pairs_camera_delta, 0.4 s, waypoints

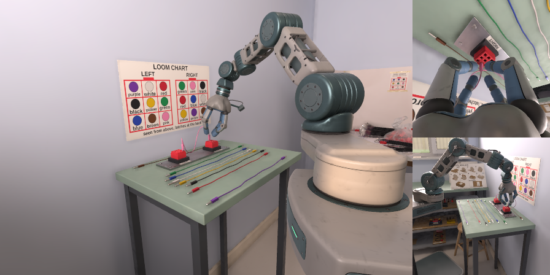R 19 -28 961, -30 94 19, -64 -4 -77, 27, tips 0 -23 157, 23 0 158, 0 23 157, -24 0 157. Base. Camera 1120, -4 -98 -22

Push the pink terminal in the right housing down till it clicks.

position x=+0 y=-4 z=-1 grip=+10 thumb thumb_x=+0 thumb_y=-8 thumb_z=+0 index index_x=+8 index_y=+0 index_z=+0 middle middle_x=+0 middle_y=+8 middle_z=+0 ring ring_x=-8 ring_y=+0 ring_z=+0 | base forward=+0 left=+0 turn_left=+0.0
